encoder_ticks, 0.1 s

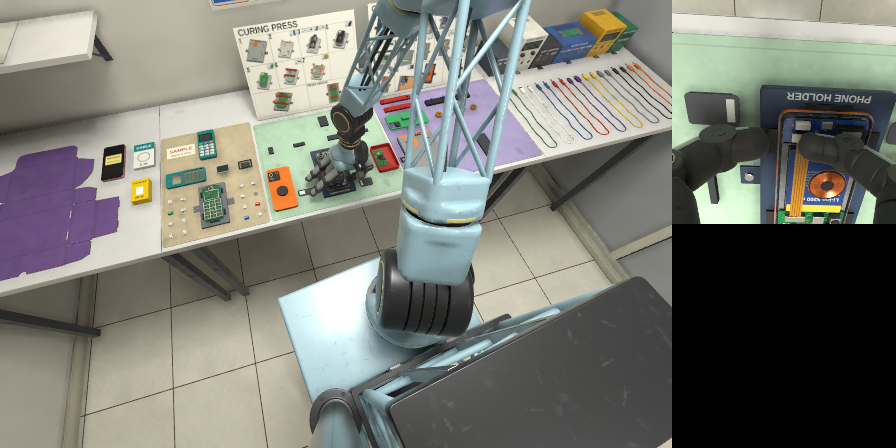R joints 29 35 21 132 -38 19 -59, 522 -87 23, 0 1 -100, 12 99 1, 22, tips 0 -24 158, 30 125 157, 0 21 157, -30 124 158. Torso joints 502. Base. Camera -3 179 832, 42 -18 -89, -39 -92 0
2382,2450,2286,3545,1618,2263,1381,22,0,-24,158,30,125,157,0,21,157,-30,124,158,502,0,0,2048

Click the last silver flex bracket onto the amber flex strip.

2376,2447,2281,3545,1616,2267,1387,25,0,-25,158,30,125,157,0,23,164,-30,125,157,501,0,0,2048
